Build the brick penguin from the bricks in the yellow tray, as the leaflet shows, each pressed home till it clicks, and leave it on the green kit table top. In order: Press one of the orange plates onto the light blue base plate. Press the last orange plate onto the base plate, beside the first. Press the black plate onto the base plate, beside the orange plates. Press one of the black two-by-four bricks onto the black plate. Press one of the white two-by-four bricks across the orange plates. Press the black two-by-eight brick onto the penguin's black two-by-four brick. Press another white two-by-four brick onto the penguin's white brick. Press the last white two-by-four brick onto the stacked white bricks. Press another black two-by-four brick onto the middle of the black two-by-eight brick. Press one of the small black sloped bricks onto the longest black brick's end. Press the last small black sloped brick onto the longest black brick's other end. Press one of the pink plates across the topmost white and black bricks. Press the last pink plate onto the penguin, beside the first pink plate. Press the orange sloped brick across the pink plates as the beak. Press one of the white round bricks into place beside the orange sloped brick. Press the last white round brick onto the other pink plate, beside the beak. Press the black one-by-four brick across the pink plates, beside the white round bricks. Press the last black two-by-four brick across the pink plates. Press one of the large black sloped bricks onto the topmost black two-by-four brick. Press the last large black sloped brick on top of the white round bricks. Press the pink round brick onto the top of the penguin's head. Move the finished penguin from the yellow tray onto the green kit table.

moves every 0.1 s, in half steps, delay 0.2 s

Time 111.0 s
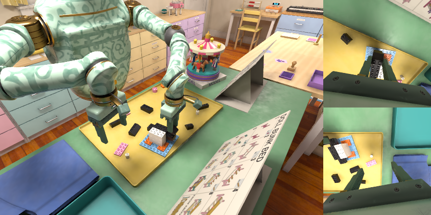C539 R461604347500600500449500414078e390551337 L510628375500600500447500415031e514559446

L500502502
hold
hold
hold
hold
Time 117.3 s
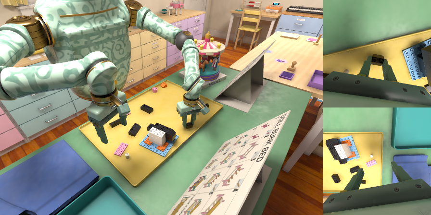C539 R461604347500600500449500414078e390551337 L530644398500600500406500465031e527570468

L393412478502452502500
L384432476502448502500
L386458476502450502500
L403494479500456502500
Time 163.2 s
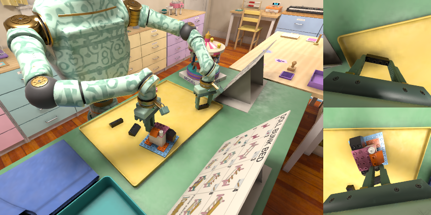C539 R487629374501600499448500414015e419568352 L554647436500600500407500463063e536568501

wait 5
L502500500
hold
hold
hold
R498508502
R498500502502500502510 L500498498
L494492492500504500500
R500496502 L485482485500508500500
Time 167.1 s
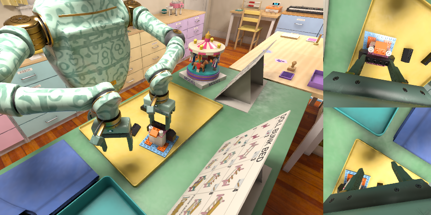C539 R460624346500600500400500497079e389559338 L498626377500600500414501551063e514564448

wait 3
L494502494
L489504489502500502500
L491504490
L496504496500500500500
L500506500
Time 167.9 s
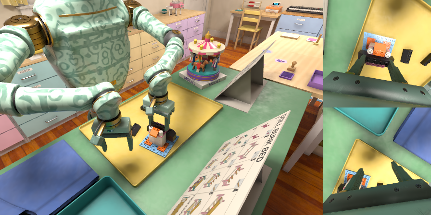C539 R460624346500600500400500497079e389559338 L497626376500600500414500551063e513564446

L500508502
L500512502
L500516502
L500520502500500500500
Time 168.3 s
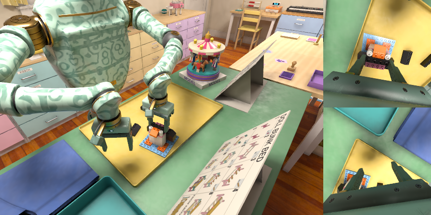C539 R460624346500600500400500497079e390559338 L496627376500600500414500551063e512565446

L500522502
hold
L500522502
hold
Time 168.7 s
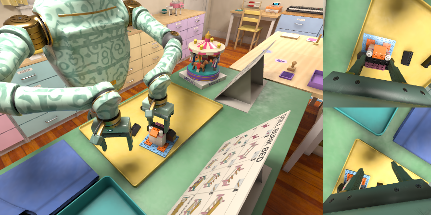C539 R460624346500600500400500497079e390559338 L496628376500600500414500551063e511565446

hold
L500510502
L500502502502500500511
L500500502
hold
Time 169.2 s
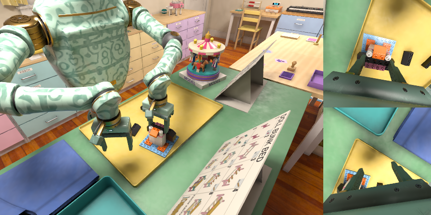C539 R460624346500600500400500497079e390559338 L496628376500600499414500551063e512566446

hold
L498494500
L500482500
L500470502
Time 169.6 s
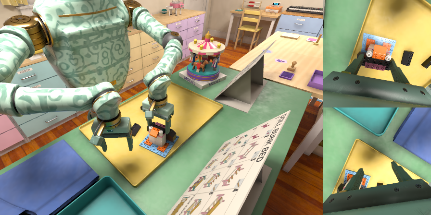C539 R460624346500600500400500497079e389559338 L496629376500600500414500551074e512565446

L498466504
L498468508
L493480522500502500500
L488492541
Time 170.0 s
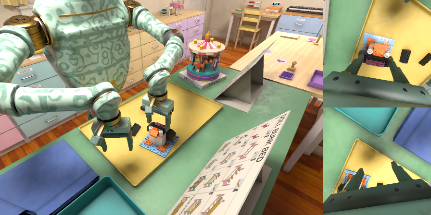C539 R460624346500600500400500497079e389559338 L496623376500600500414500551074e513563446

L482502565500504500500e542494542
L477508583500504502505
L470518602502506502500
L466528616502506500500
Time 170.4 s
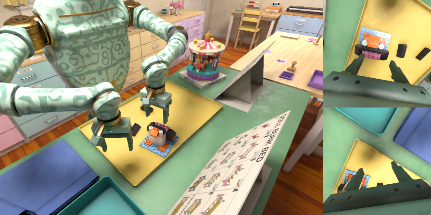C539 R460625346500600500400500497079e389559338 L494621382501600500415501552074e519561452

L465540622502506500500
L465548620502506502500
L466554610502506502500
L469554596502506500500
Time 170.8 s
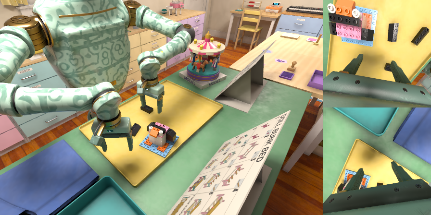C539 R460624346500600500400500497079e389559338 L487627407501600499417501556079e528563466

L478546575502504500500e503540546
L485538553
L492528531
L495516514500502500500
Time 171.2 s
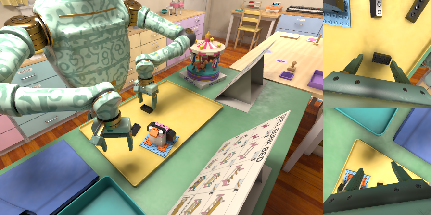C539 R460624346500600500400500497079e389559338 L481638428500600500419500559079e531571478

hold
L500502502
L500500500
hold
